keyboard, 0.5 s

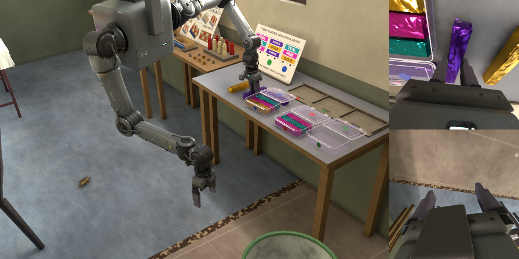R -30 1105 1209, 0 100 0, -61 0 -80, 94. L 273 1021 1969, 15 99 9, -52 0 85, 31. Base. Camera 1857, -4 54 84, 100 6 0

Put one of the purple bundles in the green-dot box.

L> d5 r46 s4 x4
